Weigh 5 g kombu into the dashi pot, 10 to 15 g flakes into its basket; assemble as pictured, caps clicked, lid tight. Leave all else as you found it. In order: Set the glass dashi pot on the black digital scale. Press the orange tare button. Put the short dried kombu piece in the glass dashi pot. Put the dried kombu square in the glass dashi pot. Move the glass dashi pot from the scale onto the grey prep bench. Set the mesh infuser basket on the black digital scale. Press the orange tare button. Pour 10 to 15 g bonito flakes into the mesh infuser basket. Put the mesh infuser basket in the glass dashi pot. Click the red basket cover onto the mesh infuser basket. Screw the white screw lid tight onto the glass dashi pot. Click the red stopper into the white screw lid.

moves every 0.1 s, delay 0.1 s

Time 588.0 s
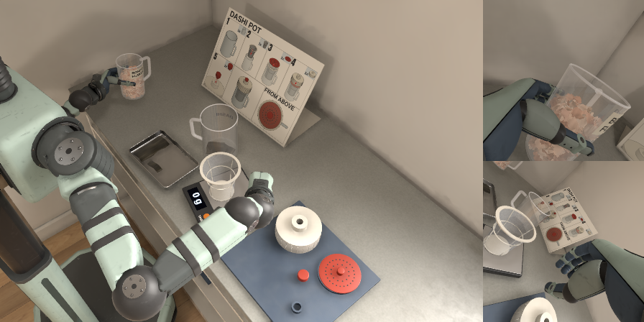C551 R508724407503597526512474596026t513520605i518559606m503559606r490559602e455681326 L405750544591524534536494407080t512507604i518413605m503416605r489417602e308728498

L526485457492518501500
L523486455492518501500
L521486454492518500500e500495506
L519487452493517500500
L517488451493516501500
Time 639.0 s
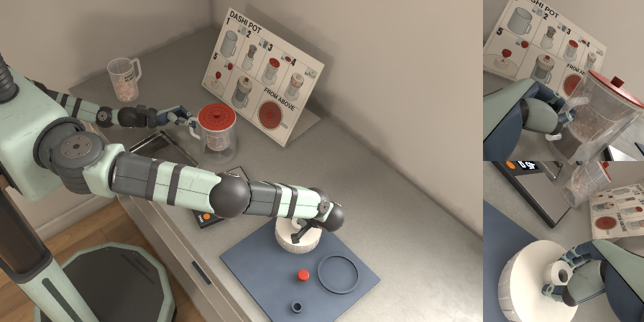C551 R538764410500600500462500592035t515515604i518563605m503564605r489556602e491678374 L460755493583517447446500416000t512463602i518459604m503458603r490452601e339733503

hold
hold
hold
R498494500
R498486500t499535487 Lt508463473i497527483m502510494
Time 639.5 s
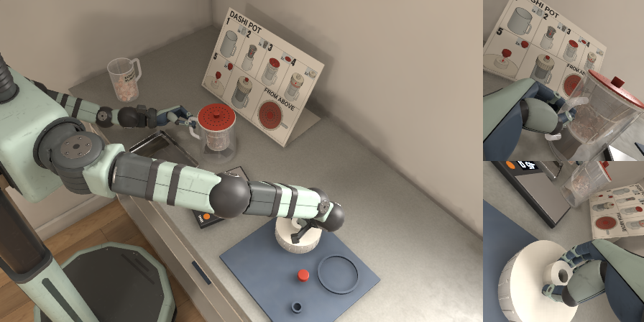C551 R538764410500600500462500593035t514515604i518563605m503564605r489556602e491678374 L460755493583517447446500416000t512463602i518458605m503459602r490453601e339733503

R496477503500497500500
R491470509500493500500
R484465518500487500500t501539484i499476492m501484495e501478509
R476461527500480500500t503543480i499473490m501482494r501496499e503474515
R470460533500476500500t504546476i499471489m501481493r501495499e500469520
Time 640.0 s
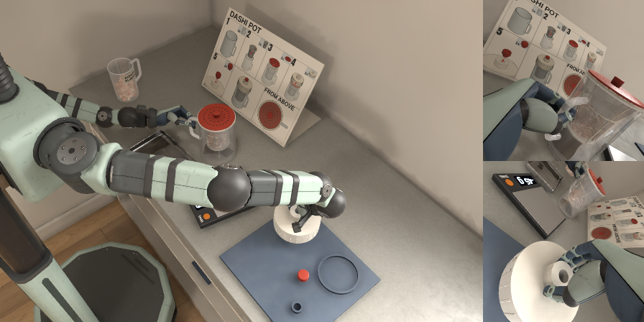C551 R535752413500600500453500588035t512515604i518562605m503564606r489557602e491669374 L460755493583517447446500416000t512463602i518458605m503459602r490453601e339733503

R468459536500474500500e498464524 Lt508464474i497528482m502510493r500507497
R467460537500474500500e496463528
R467462537500474500500r501494499e493464532
R466465538500474501500e492469535
R464467539500474501500e489471538
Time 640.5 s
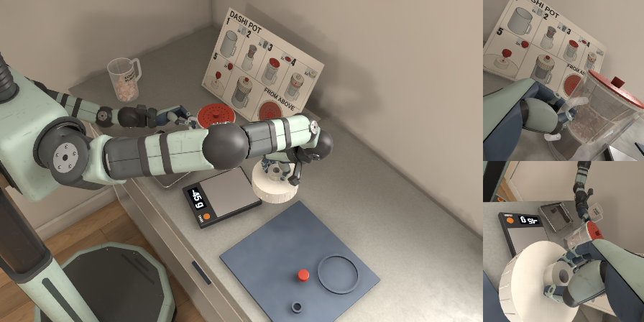C551 R519732432501600500418501558035t512516604i518562605m503564606r489557602e489651385 L460755493583517447446500416000t512463602i518459605m503460602r489454601e339733503

R464469541500474500500t505546476r501496499
R463472541500474500500
R462476542501474500500
R461479543501474500500
R461482544500474500500
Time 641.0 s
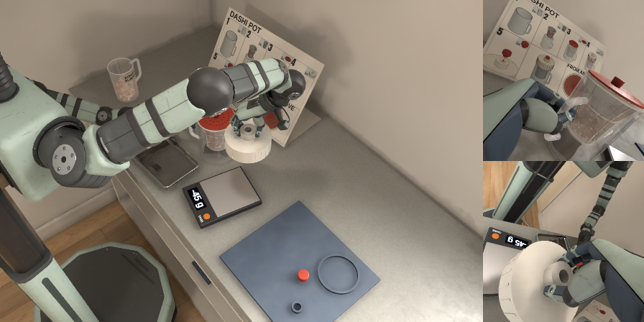C551 R501717453500600500401500513035t512516604i518562605m503564606r489557602e482637406 L460755493583517447446500416000t512463602i518459605m503460602r489454601e339733503

R461486545500474500500 Lt507464475r501507497
R459491546500474500500
R459495545500474500500e475508544
R461499543500475500500e474514542
R465502538501478500500e476519539 Lm501510493
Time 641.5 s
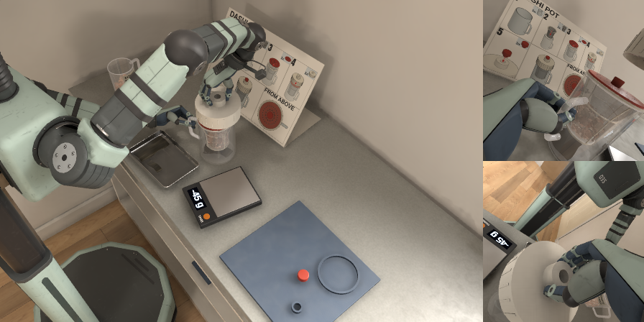C551 R480711478500600500406500465035t512516604i518562605m503564606r489557602e469635430 L460755493583517447446500416000t512463602i518459605m503460602r489454601e339733502

R471504531501482500500e480520532
R481503521501488500500 Lt509464474i497527483m501507497r501507496
R490502511500493500500
Lm500507496
Lt508463474i497529482m501507495
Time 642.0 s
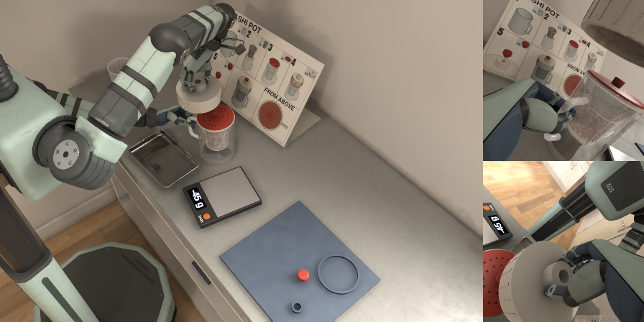C551 R467713493500600500420500439035t512516604i518562605m503564606r489557602e459643444 L460755493583517447447500416000t512463602i518458605m503461602r489455601e339733503

R499499498
Li497529481
R503502496500500498500
R509507492499500496500
R515513488497500495500
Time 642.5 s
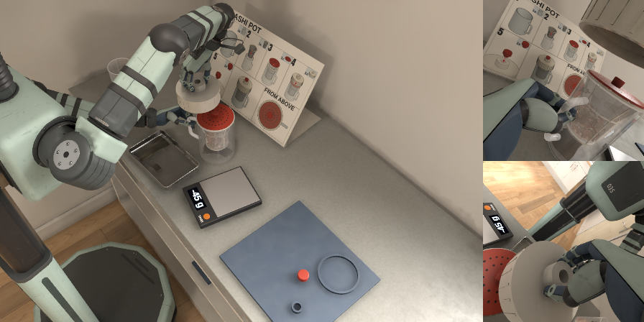C551 R468713492501600499421500439035t512516604i518562605m503564606r489557602e459643444 L460755493583517447446500416000t513463603i518458605m505462602r489455601e339733503

R519519486496500493500
R516521487497500494500
R508519492
R504514496
R504508496500500499500
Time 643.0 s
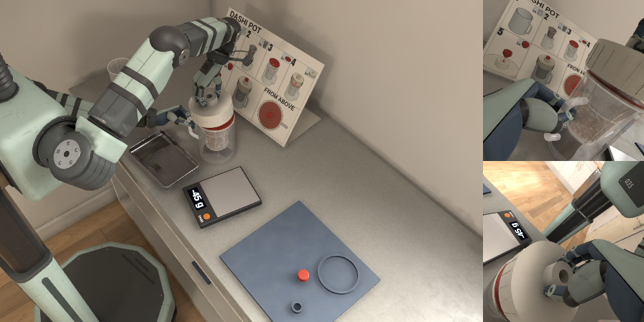C551 R476723487509599495421504439035t512516604i518562605m503564606r489557602e459646446 L460755493583517447446500416000t513463603i518458605m505462602r489455601e339733503

R505503495501500500500
R505502494502500503500
R505502495503500505500
R504503496504500506500
R502504497503500505500
